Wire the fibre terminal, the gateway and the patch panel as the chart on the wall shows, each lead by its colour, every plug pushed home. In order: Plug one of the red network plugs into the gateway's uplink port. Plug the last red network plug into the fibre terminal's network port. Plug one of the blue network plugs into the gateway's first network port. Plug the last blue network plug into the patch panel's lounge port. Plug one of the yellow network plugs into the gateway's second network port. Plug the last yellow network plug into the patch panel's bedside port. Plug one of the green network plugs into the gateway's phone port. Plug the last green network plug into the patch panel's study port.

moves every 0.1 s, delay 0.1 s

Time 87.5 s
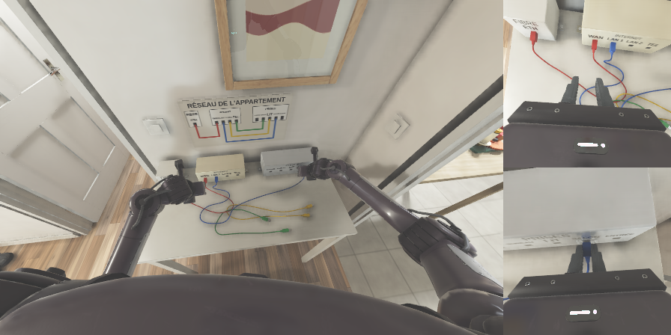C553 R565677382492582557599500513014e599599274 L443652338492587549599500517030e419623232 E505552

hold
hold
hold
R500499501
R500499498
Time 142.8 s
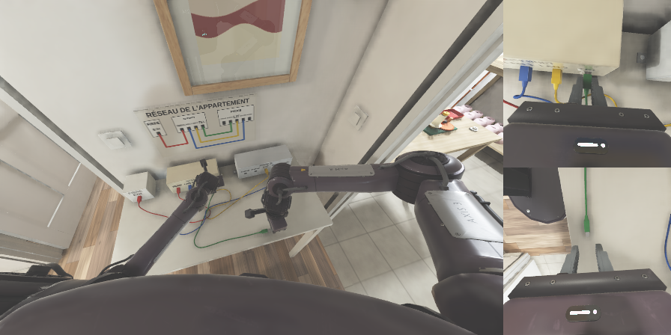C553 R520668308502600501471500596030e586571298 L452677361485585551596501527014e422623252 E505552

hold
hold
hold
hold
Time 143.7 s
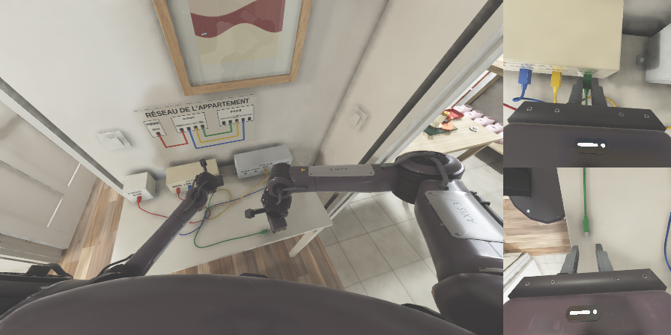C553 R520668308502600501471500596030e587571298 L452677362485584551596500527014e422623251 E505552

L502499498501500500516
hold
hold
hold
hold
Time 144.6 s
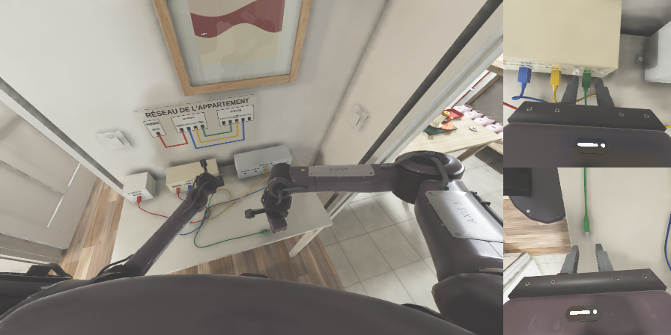C553 R520668308502600501471500596030e586571298 L452677361485584552596500527030e421623251 E505552

R500510498 L505475484
R500517498500501500496 L504479486
R500525498 L502489492
R500528499500501500500 L501496498
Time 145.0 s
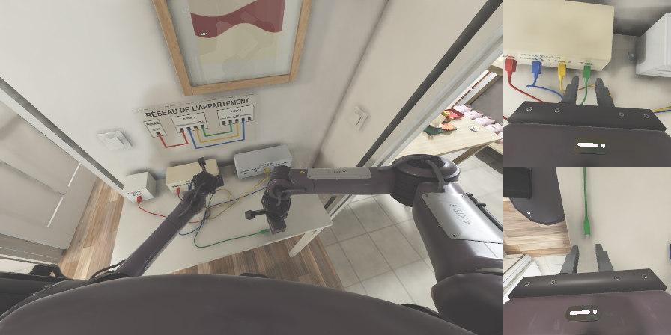C553 R520673308501600500473500596033e586574297 L454668356485584552596500527030e417622248 E505552

R500524500
R500518499
R500512498
R500506499
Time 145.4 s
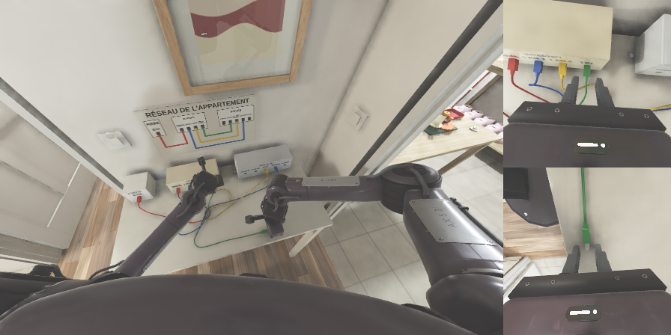C553 R520684307501600499474501596026e583580296 L454667355485584552596500527030e417622248 E505552

hold
R501500499
R501500499500500500474
hold
R500499499
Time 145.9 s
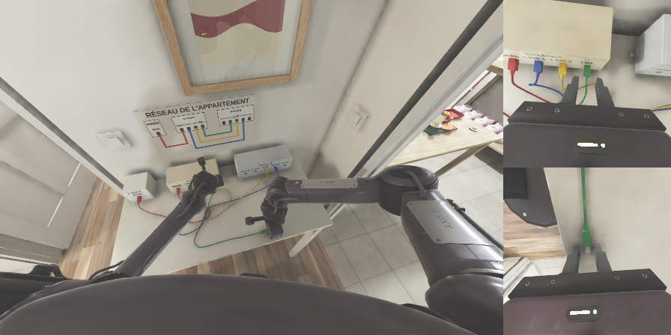C553 R520686307501600500474501596026e583581296 L454667355485584552596500527030e417622248 E505552

hold
hold
hold
hold
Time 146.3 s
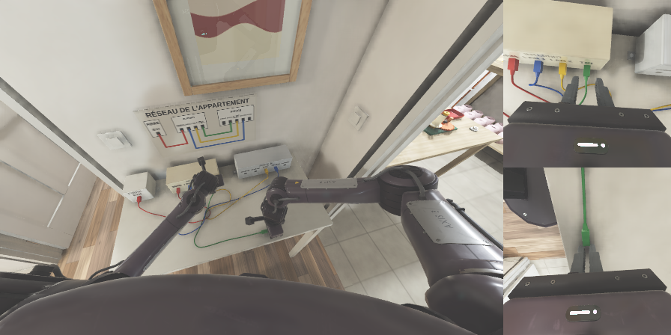C553 R520686307501600500474501596007e583581296 L454667355485584552596500527030e417622248 E505552

hold
R500494499 L503498497500500499500
R500488499 L507496494500501498500
R501481500500499502500 L513492490500501497500
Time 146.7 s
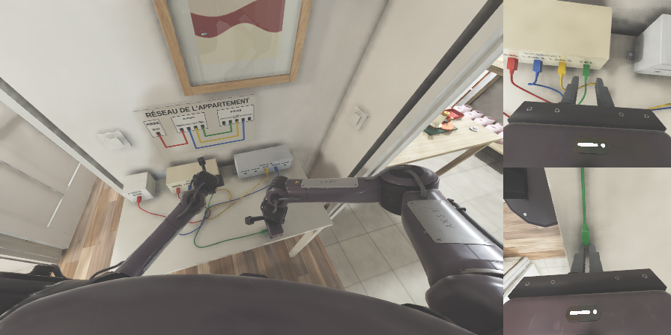C553 R520684307501600500474501596007e583580296 L455666355486584552596499527030e418622247 E505552

R501475501500497504500e512484501 L519489487499502495500
R500474504500491508500 L524486484499502494500
R499477508500486512500 L527483481499502494500
R500480511501482516500 L530481480500503493500
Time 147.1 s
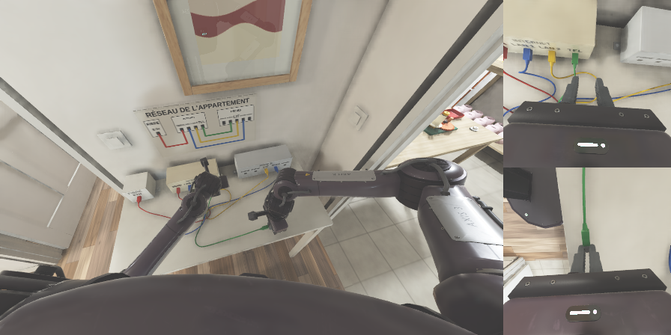C553 R520674309492600499464498593007e589574296 L464661349494586551597492524030e421624243 E505552

R500481512502480518500 L530481479500503492500
R499481513504479520500 L530480478499503492500
R499481513505479520500 L530480478499503492500
R499481513507480520500 L530480478500503492500
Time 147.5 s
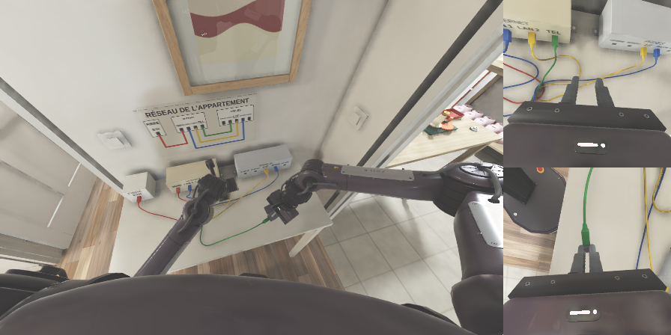C553 R519666315466594497441481578007e602569289 L477653340507586551596480520030e425625238 E505552

R499481513508481520500 L530481478500503492500
R499480513509482520500 L529480478499503492500
R499479512511482520500 L529480479499503492500
R500480512512483519500 L530481479500503492500
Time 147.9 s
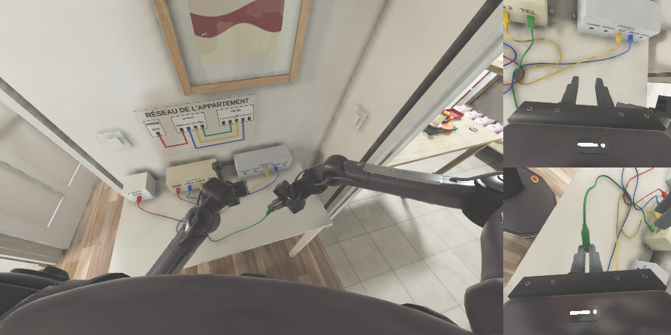C553 R519657321440580494431453555007e611567282 L490644331520585550594469516030e429626234 E505552

R500481512513485519500e506497494 L530482479500503492500
R499482511512488517500e504499495 L530485481500502492500
R500484509511490515500e502502497 L531488484500503492500
R499487507509492513500 L531492487500503492500
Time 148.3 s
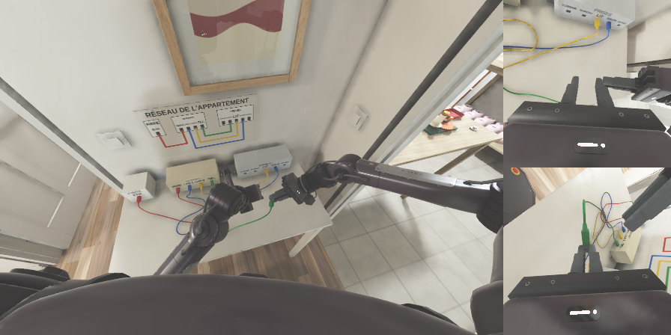C553 R519649327422563493438427529007e614566278 L503637323531582549590458512030e430626233 E505552

R499489506508494510500 L530495489500502493500
R500492504506496507500 L522496492500502495500
R499495502504497505500 L513497494
L506499496500501498500
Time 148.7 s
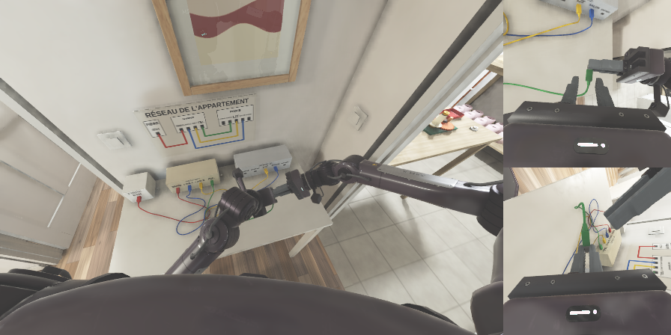C553 R519645329415552492448416516007e614567277 L515635319540579547586450510030e433627234 E505552

L501500498500500499500
R499499499
hold
hold
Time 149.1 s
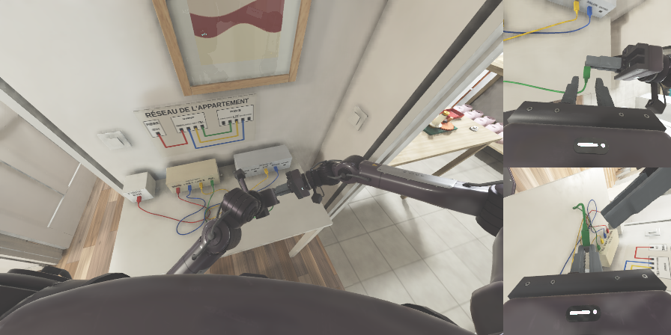C553 R519645330414551492449415515007e614568277 L516635319541578547586450510030e434627234 E505552

hold
R498499499 L498499499
hold
hold
hold
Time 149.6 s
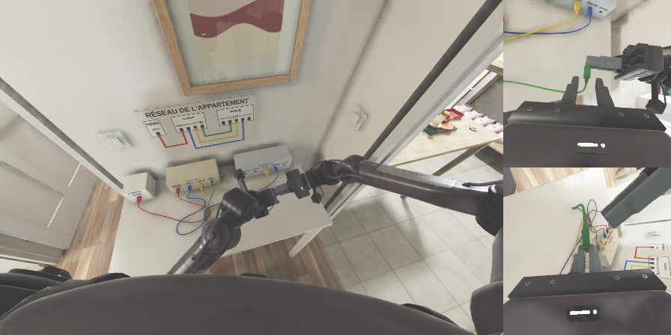C553 R519645330414551492449416515007e614568277 L516635319541578547586450510030e434627234 E505552

L501504501
L503508503500501499500
L505511505
L507513507501501499500e513501495
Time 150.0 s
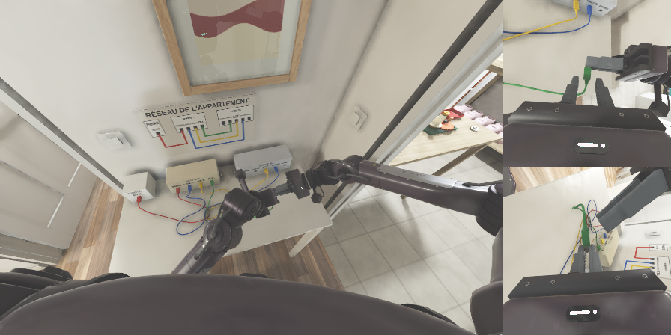C553 R519645330414551492449416515007e614568277 L517638320542578547585449509030e436627232 E505552

L506512507e510501499
L504510506e509501500
L503507504e507501501
L503505502e505500501
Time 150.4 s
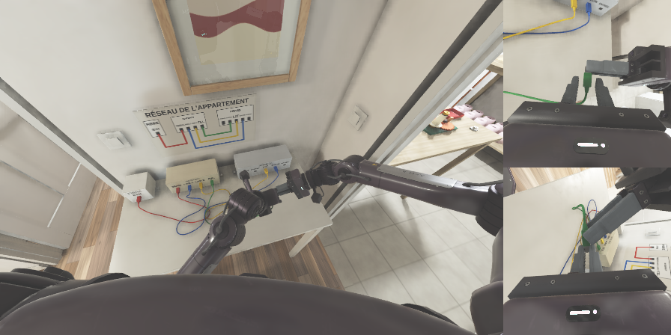C553 R519645330414551492449416515007e614568277 L520643323542578547585448508030e440627231 E505552

Le503500501
hold
hold
L499499499500500500470
hold
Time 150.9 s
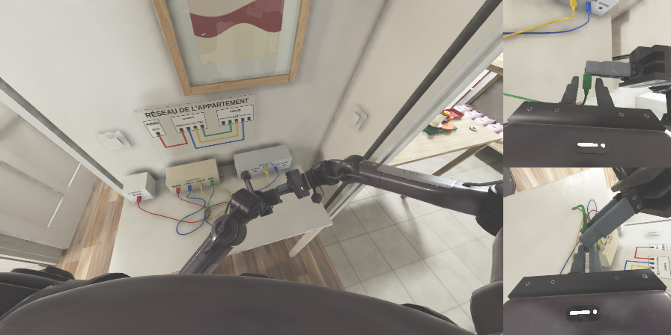C553 R519645330414551492449416515007e614568277 L520644324542577547585448508030e441627231 E505552

hold
hold
L499499499
hold
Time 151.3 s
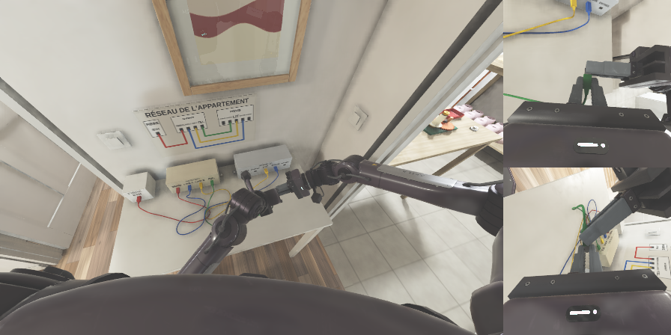C553 R519645330414551492449415515007e614568277 L520644324542578547585449508014e441627231 E505552

hold
hold
R499500498500500500514
R499500498500500500513
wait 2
R498499499
hold
R502497501
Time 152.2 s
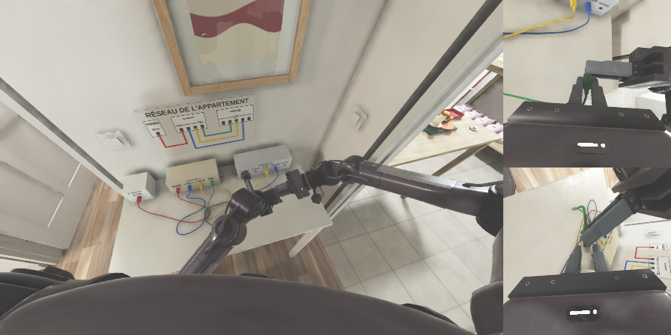C553 R519645329414551492449415515020e614568277 L520644324542578547585449508014e441627231 E505552

R508495502
R516492505502500499500 L499500500
R524489507504499498500 L498502502500500501500
R527490505508497494505 L497505506501499503500
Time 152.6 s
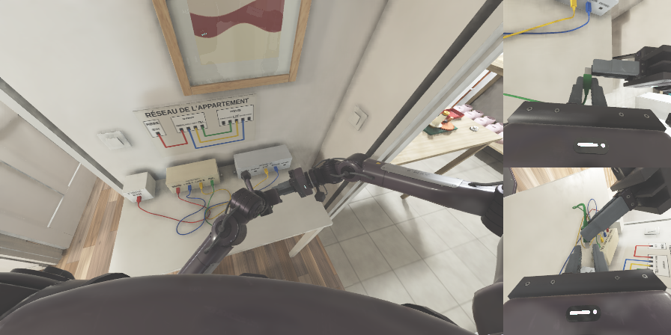C553 R523643331414551492448416514020e616566276 L520644324542578547585449508014e441627231 E505552

R527497501514495489500 L496509513501497506500
R525504498520493485503 L494513518501496509500
R524508496523490482500 L492515521501496510500
R524509495523489480500 L492516523502496511500
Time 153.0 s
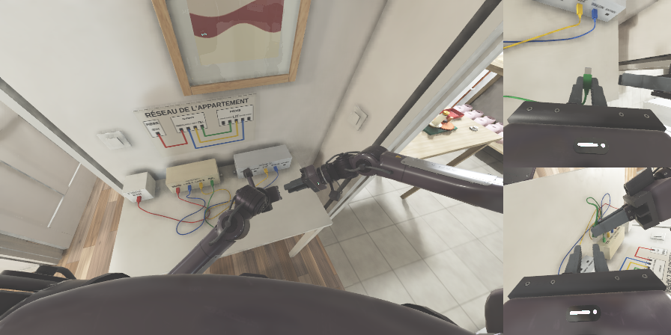C553 R535642332423564499436423493024e619559272 L519648330533580549589456511014e437627243 E505552

R525508494522488479500 L492516523502496511500
R525508494521487478503 L492515523502496511500
R525508494520486477500e503488494 L492515522501496510500
R525508494519485477505e501489496 L492515522502496510500
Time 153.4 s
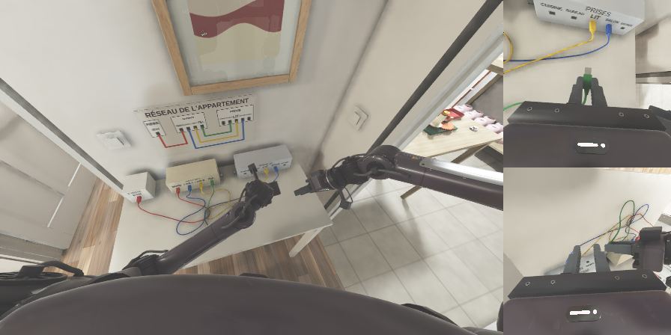C553 R546646330446583512421455458023e623553267 L516656340516583553595471516014e434624260 E505552

R524507495517485476500e501492498 L493515522502496511500
R525506495516485475500e501498498 L492515523502496511500
R526506495514485475500e501500498 L493515522502496510500
R525506495513485474500e500503501 L493516522502496510500
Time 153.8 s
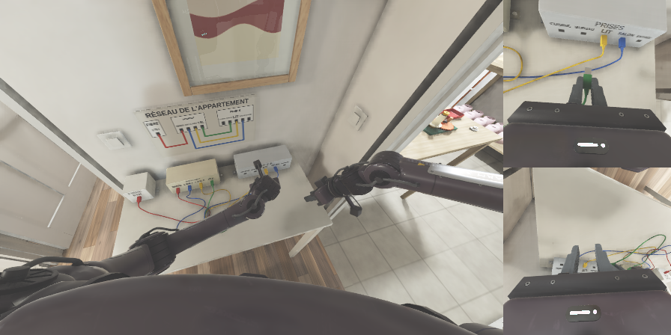C553 R556649329470592525424493435028e624550264 L513662349501583555597485520014e437620273 E505552

R524505495512485474500e499504502 L493516522502496509500
R523505494509485475505e500507503 L493519521502498506500
R521503495507487476500 L494522519501499503500
R516502496506490480500 L495518516
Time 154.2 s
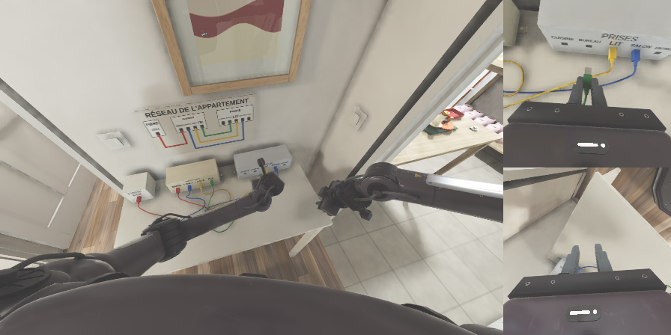C553 R569652327501591540450536421028e624552263 L510671361485581557597499526014e444616280 E505552

R510501497504494487500e500508503 L497513509
R506500497502497493497e500508498 L498508504
R502500498501499497500e501505500
L499499500
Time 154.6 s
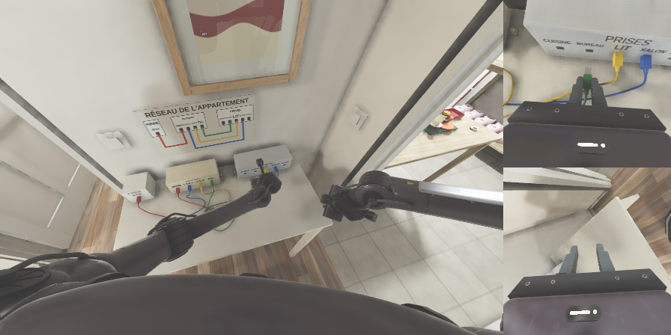C553 R574653325516587547468549419033e624554264 L508678366484580557596500527014e448616280 E505552

hold
hold
hold
hold
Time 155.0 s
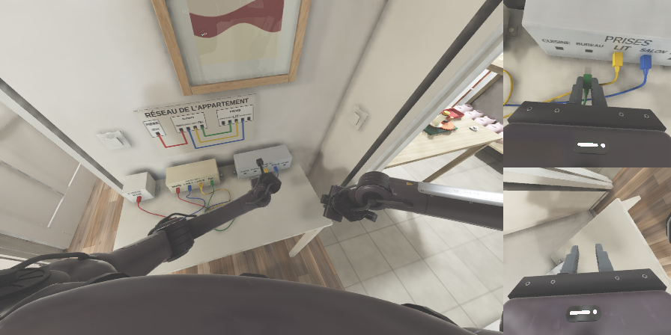C553 R574653326516587547468550419030e624555264 L508678366484580557596500527014e448616280 E505552

hold
hold
L498499503
L496498508
L495498512
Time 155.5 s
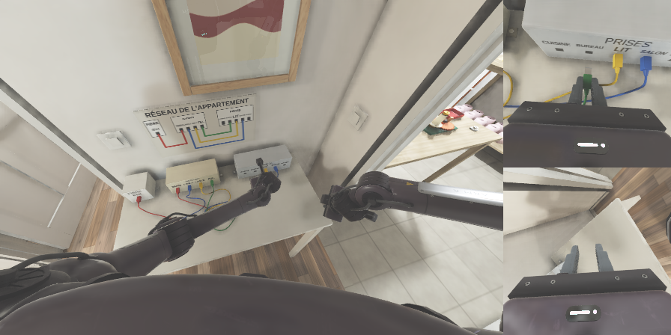C553 R574653326516587547468550419030e624555264 L508678367484580557596500527014e448616280 E505552

L495498513
L496498511
L497499508
L497499507
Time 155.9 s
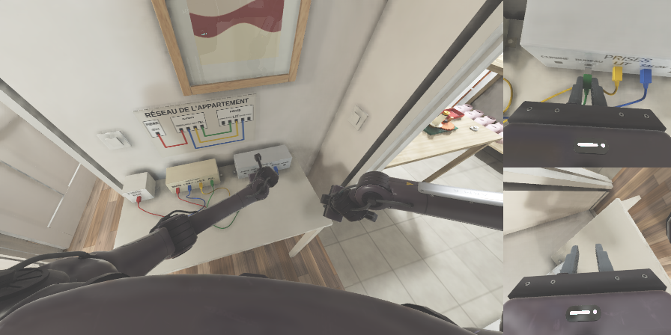C553 R574653326516587547468550419030e624555264 L506677373484580557596500527014e450615281 E505552

L496498507501499500500
L496499507
L496498508
L497498507
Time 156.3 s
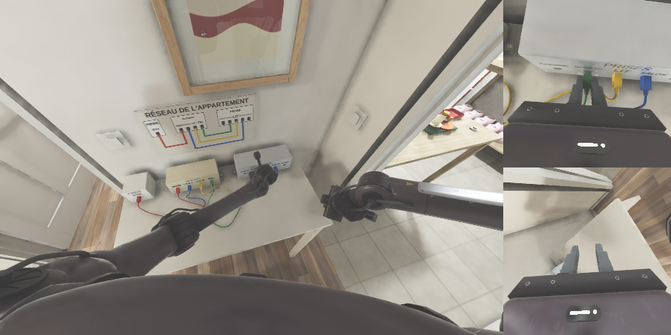C553 R574653326516587547468550419030e624555264 L505678376484580557596500527014e451614283 E505552

L497498507
hold
hold
hold
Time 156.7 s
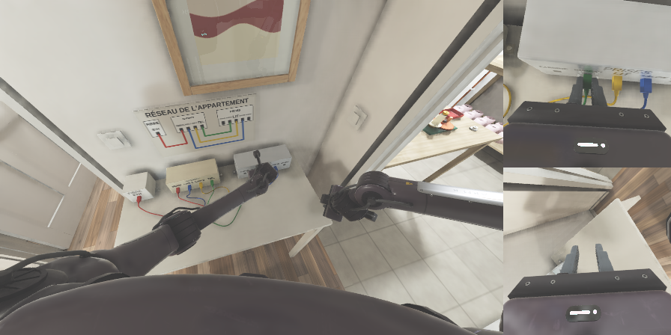C553 R574653326516587547468550419030e624555265 L505678377484581557596500527014e452614284 E505552

hold
L498499500
L499499498
L499499497
hold
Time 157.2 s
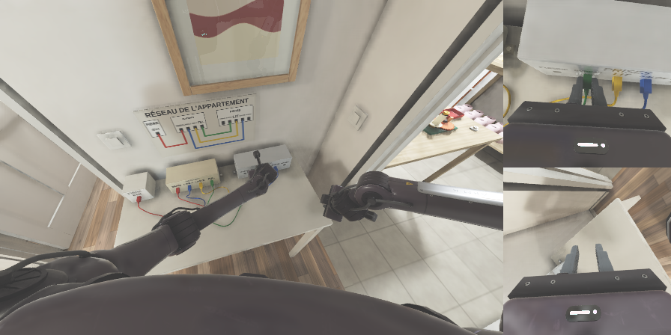C553 R574653326516587547468550419030e624555264 L505678377484580558596500527014e452614283 E505552

hold
L499499497500500500516
hold
hold
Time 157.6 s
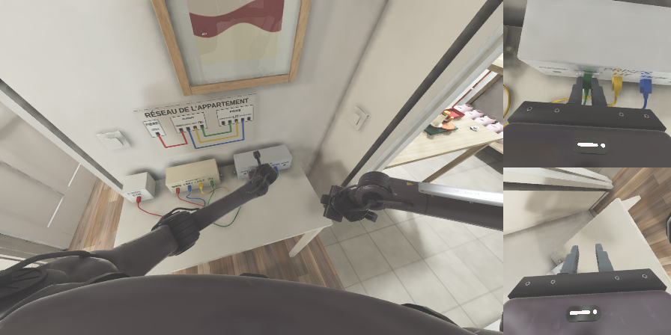C553 R574653325516587547468550419030e624555264 L505678376484580558596500527014e451614283 E505552

hold
hold
hold
L500498499
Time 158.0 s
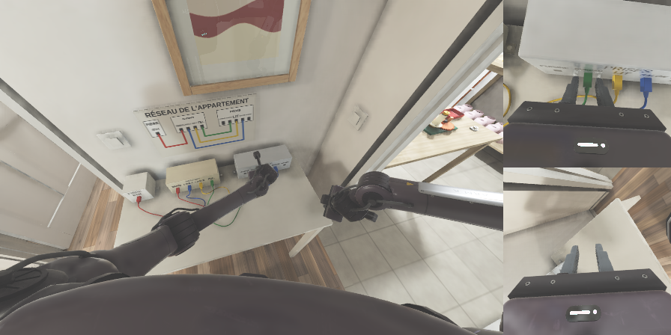C553 R574653326516587547468550419030e624555264 L505678376484580558596500527030e451614283 E505552

L500494497
L501489492
L500483486
L499477480
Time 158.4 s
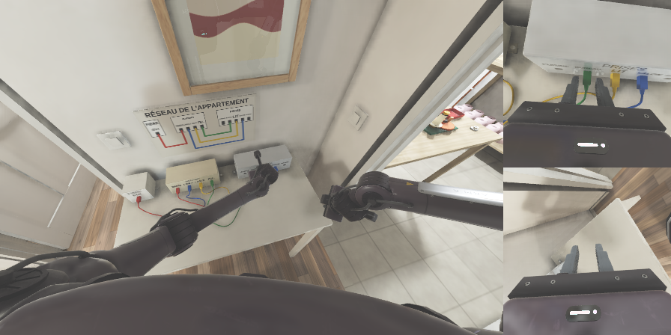C553 R574653325516587547468550419030e624555264 L506675375484580558596500527030e450614282 E505552

L491475474499501500500
L482476469
L472479466498501500500
L466480464498502500500
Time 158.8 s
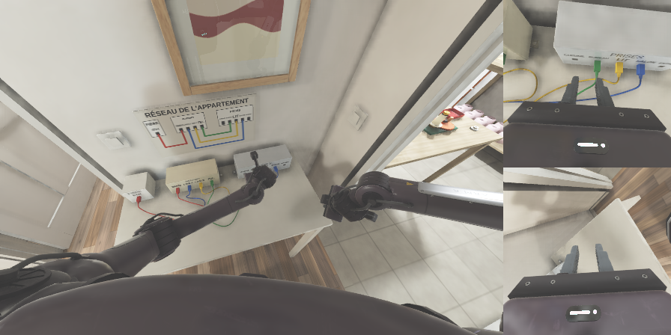C553 R574653326516587547468550419030e624555264 L501664362485581557597500526030e439616280 E505552

L464481463498502500500
L467483465498501500500
R500499499 L475488474
L484492484499500500500
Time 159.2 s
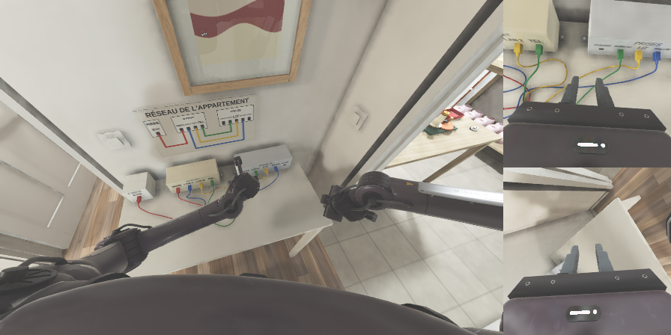C553 R575653326516587547468550419030e625555264 L488656347487582555597500523030e420616272 E505552

L492496493
hold
hold
L499499499
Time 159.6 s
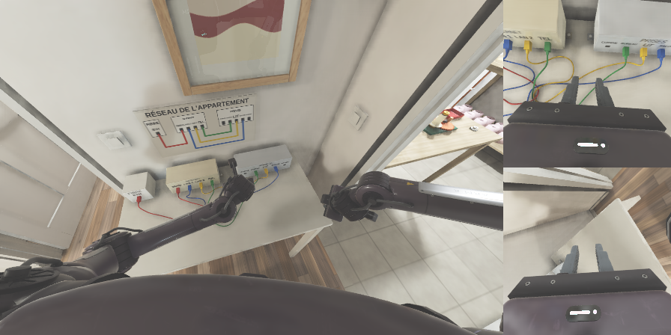C553 R575653326516587547468550419030e624555264 L485655345487583554597500523030e415615270 E505552

hold
hold
hold
hold
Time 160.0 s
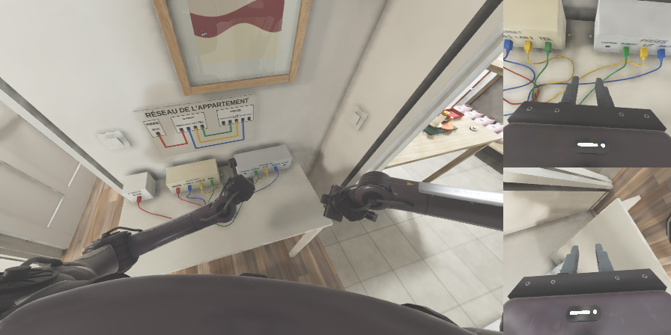C553 R575653326516587547468550419030e624555264 L485655344487583554597500523030e415615270 E505552

hold
hold
hold
hold
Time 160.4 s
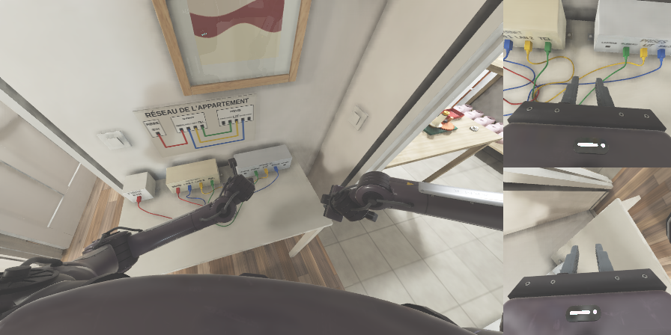C553 R575653326516587547468550419030e624555264 L485655345487583554597500523030e415615270 E505552

done
